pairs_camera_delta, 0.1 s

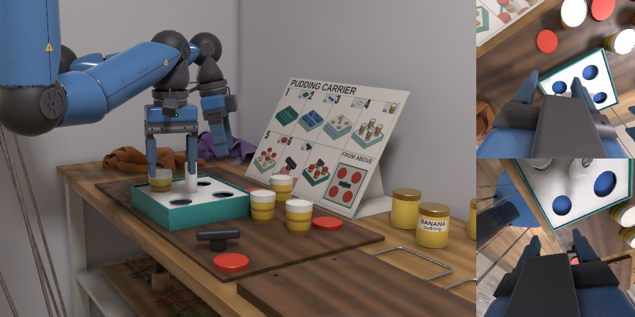R -128 19 1071, -1 97 23, 96 -6 28, 66. L -31 -26 1269, 19 96 20, -12 23 -97, 68. Base. Camera 393, 0 -97 -23

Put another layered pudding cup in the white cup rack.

R: position x=+0 y=+0 z=+0 rotation rx=+0.0 ry=+0.0 rz=-0.1 | L: position x=+49 y=+2 z=-13 rotation rx=+0.0 ry=-3.1 rz=-2.2 | base forward=+0 left=+0 turn_left=+0.0
